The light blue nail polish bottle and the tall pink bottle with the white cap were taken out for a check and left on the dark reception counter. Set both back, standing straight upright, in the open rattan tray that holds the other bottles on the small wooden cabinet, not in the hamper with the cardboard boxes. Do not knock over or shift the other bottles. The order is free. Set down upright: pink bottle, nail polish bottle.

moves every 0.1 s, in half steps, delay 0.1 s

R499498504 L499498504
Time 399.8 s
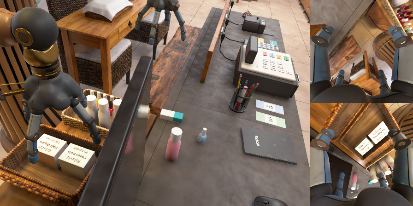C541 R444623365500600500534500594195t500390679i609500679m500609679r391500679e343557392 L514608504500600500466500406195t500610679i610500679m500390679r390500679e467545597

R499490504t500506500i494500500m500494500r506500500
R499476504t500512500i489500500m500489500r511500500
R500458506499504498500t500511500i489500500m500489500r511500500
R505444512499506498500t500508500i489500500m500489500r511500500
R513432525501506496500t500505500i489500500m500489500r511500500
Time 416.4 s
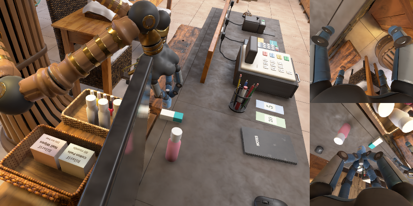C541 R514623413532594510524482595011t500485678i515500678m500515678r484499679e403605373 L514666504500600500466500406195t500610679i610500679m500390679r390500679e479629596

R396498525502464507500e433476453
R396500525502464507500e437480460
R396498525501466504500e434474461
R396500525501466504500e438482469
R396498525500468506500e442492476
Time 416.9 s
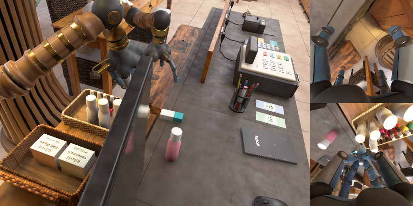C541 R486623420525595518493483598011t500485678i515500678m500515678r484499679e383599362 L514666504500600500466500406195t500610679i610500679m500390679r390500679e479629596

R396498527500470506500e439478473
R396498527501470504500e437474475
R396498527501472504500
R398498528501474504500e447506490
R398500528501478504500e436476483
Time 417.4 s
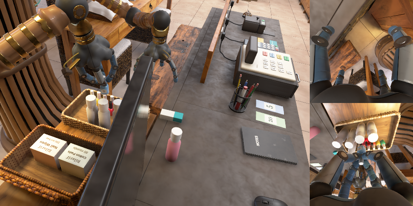C541 R457623427517596522467484593011t500485678i515500678m500515678r484499679e365597356 L514666504500600500466500406195t500610679i610500679m500390679r390500679e479629596

R398504526501482504500i491500495m497487493r514501492e432474484
R410526523501486504500e437512496
R429556520e443544508
R461582513501496502500e454560515
R486596506e465566521
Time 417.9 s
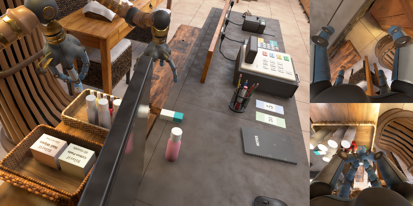C541 R434632433513596524456484588011t500485678i515500678m500515678r484499679e347602356 L514666504500600500466500406195t500610679i610500679m500390679r390500679e479628596

R498600501e470564522
R498594501e472556523
R498580501e475544520
R498566501
R499548502
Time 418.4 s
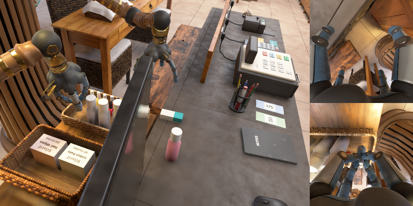C541 R433658433512596525455483588011t500485678i515500678m500515678r484499679e339616362 L514666504500600500466500406195t500610679i610500679m500390679r390500679e479628596

R499534502
R498524501
R498518501
R499510504i494500497m497489494r512502493
Rt500507496i496500498m497491495r510502494
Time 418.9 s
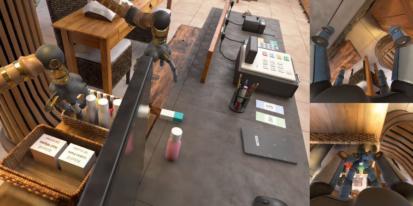C541 R433667433512596525455483588011t500485678i515500678m500515678r484499679e337619364 L514666504500600500466500406195t500610679i610500679m500390679r390500679e479628596

Rt499508496i495500498m497490495r512502494
Rt499509495i493499497m497488494r514502492
R499498502i492499496m497487493r515502492
Rt499509495
Rt499509495
Rt499509495
Rt499508495i493500496m497489494r512501493
Rt500503499i497500499m499495498r505501498
Rt500499500i501500500m500501500r499500500
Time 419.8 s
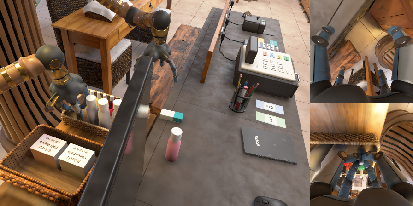C541 R433666433512596525455483588011t500485678i515500679m500516679r484500679e337619364 L514666504500600500466500406195t500610679i610500679m500390679r390500679e479628596

Rt500499500r499500500
Rt500498500i502500500m500502500r499500500
Rt500498500i503500500m500502500r498500500
Rt500495500i506500500m500505500r495500500
Rt500494500i507500500m500506500r494500500
hold
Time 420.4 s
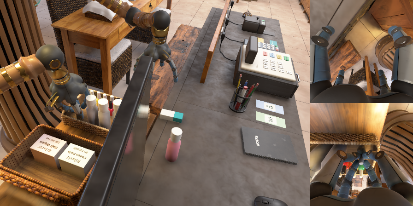C541 R433666433512596525455483588021t500480678i520500679m500520679r480500679e337619364 L514666504500600500466500406195t500610679i610500679m500390679r390500679e479628596

hold
hold
R499490502m500501500
R499478502
R499462502
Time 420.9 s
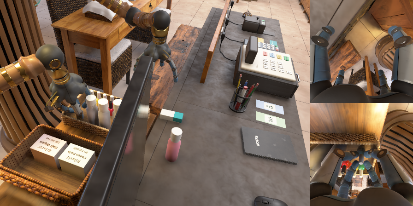C541 R433665433512596525455483588028t500476678i524500679m500524679r476500679e338618363 L514666504500600500466500406195t500610679i610500679m500390679r390500679e479628596

R497448503
R498430501
R499414502t500498501i502500500m500502500r498500500
R504404501t500492501i507500500m500507500r492500500
R508400500499498502500t500487500i513500500m500513500r487500500
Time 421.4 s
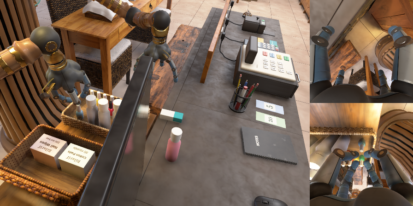C541 R433647433512596524456484588030t500475679i525500679m500525679r475500679e344608358 L514666504500600500466500406195t500610679i610500679m500390679r390500679e479628596

R533418493496494501500t500485500i515500500m500516500r484500500
R565442484494488500500e583440487
R589468476491486502500e590448494
R598488473491484502500t500498500m500502500e589460502
R600498474490482499500e589468510
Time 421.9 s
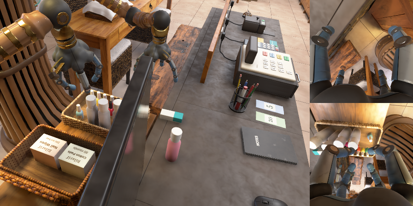C541 R449631428509598520448488584063t500459679i541500679m500542679r459500679e366593356 L514666504500600501466500406195t500610679i610500679m500390679r390500679e479628596

R600500474486482498500e588468514
R598498473486482498500e585466517
R598498473486480498500e582466520
R598500471484480497500e580466524
R600500472484480497500e579466528
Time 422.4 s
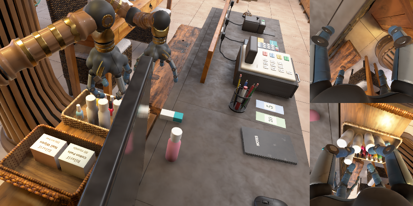C541 R477631420505599510433496574064t500458679i541500679m500542679r458500679e388583360 L514666504500600501466500406195t500610679i610500679m500390679r390500679e479628596

R598498471484480497500e576468531
R597498469484480497500e573470535
R596500466484480497500e572472538
R595500462484482497500e569476542
R591500454487482496500e561478539
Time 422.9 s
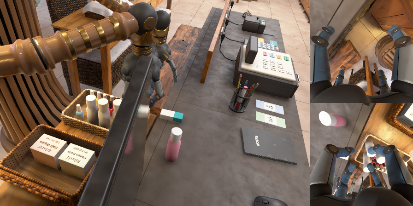C541 R504631411504600498420504559064t500458679i541500679m500542679r458500679e409575370 L514666504500600500466500406195t500610679i610500679m500390679r390500679e479628596

R586500449487484496500e559478541
R577500438487486496500e553484539
R567500428489486497500e542486534
R552508430492490498500e533494529
R539518441494494498500
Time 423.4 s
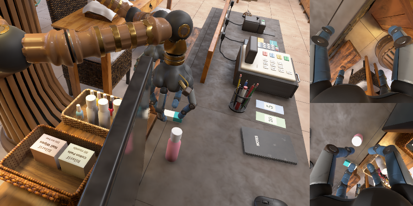C541 R526631394505599490412509547064t500458679i541500679m500542679r458500679e421570379 L514666504500600500466500406195t500610679i610500679m500390679r390500679e479628596

R521526465495498496500
R504530487
R497520497
hold
hold
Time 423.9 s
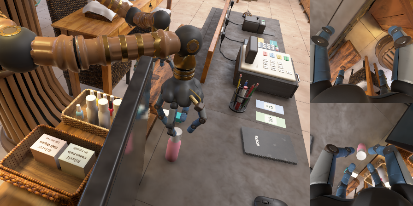C541 R530637388506599488411511545064t500458679i541500679m500542679r458500679e422573380 L514666504500600500466500406195t500610679i610500679m500390679r390500679e479628596

hold
hold
hold
R500500500
hold
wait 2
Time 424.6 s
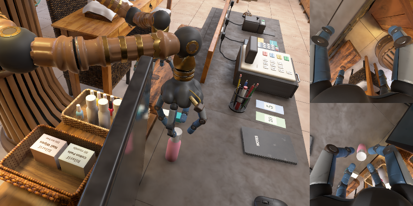C541 R530638387506599488411511545064t500458679i541500679m500542679r458500679e422573381 L514666504500600500466500406195t500610679i610500679m500390679r390500679e479628596

R497512503
R499528504
R499538502
R498538501
R497534503
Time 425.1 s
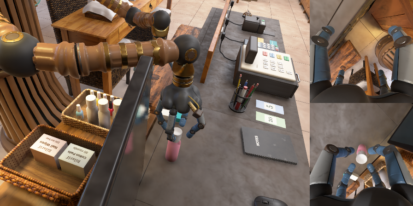C541 R530645388506599488411511545064t500458679i541500679m500542679r458500679e422577381 L514666504500600500466500406195t500610679i610500679m500390679r390500679e479628596

R498526501e507508506
R498512501e508504507
hold
hold
hold
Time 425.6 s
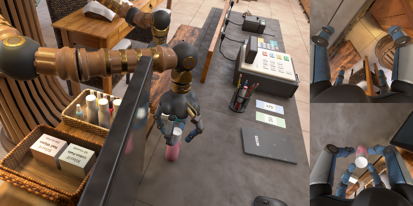C541 R530649388506599488411511545064t500458679i541500679m500542679r458500679e422578381 L514666504500600500466500406195t500610679i610500679m500390679r390500679e479628596

Rt500503500i498500500m500497500r503500500
Rt500506500i495500500m500495500r506500500
hold
Rt500506500i495500500m500495500r506500500
Rt500505500i495500500m500495500r506500500
Rt500505500i495500500m500495500r506500500
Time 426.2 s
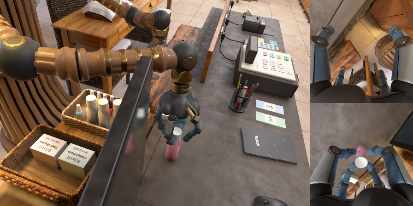C541 R530649388506599488411511545049t500467679i535500679m500535679r466500679e422579381 L514666504500600500466500406195t500610679i610500679m500390679r390500679e479628596

Rt500505500i495500500m500495500r506500500
Rt500505500i495500500m500495500r506500500
Rt500505500i495500500m500495500r506500500
Rt500506500i495500500m500495500r506500500
Rt500506500i495500500m500495500r506500499
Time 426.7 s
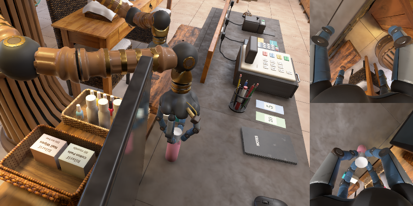C541 R530649388506599488411511545035t500474679i528500679m500529679r473500680e422578381 L514666504500600500466500406195t500610679i610500679m500390679r390500679e479628596

Rt500500499i498500500m500499500r501500499
Rt500507496i490500495m500489495r512500494
Rt500514492i481500489m500480489r521500488
R498496501i481500490r521500489
R498486501i483500491
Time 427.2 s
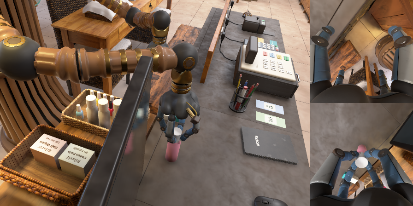C541 R530649388506599488411511545031t500476679i526500678m500527679r475500679e422579381 L514666504500600500466500406195t500610679i610500679m500390679r390500679e479628596

R499472502
R499458502
R498450501
R498452501t500514493i480500490m500479489r522500489
R498462501t500516492i478500488m500477487r525500487
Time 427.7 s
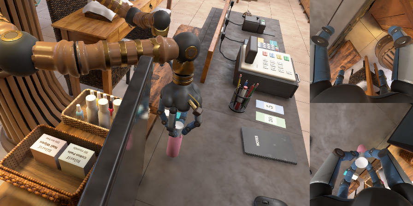C541 R530639388507599488411511545031t500476679i526500678m500527679r475500679e422574380 L514666504500600500466500406195t500610679i610500679m500390679r390500679e479628596

R499478502t500518490i475500486m500474485r527500484
hold
hold
Rr526500485
R498494501
R496478501e507488506
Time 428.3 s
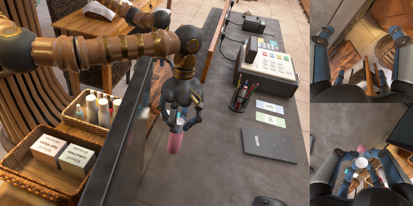C541 R530637388506599488411511545031t500476678i526500678m500527678r476500679e422573381 L514666504500600500466500406195t500610679i610500679m500390679r390500679e479628596

R495458503e507476506 Le501500498
R489436507e506468502
R482424511e504468501
R471410520e490456493
R453410530
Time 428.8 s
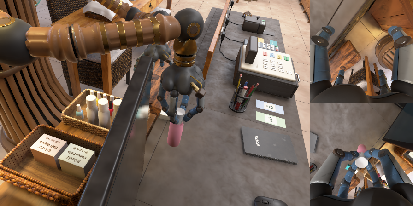C541 R528622389507599487411512545031t500476678i526500678m500527679r476500679e420563378 L515666504500600500466500406195t500610679i610500679m500390679r390500679e479628596

R436420539
R423442548501500502500
R417460554e458470473
R411474559503500503500e456456474
R409486560e456476474
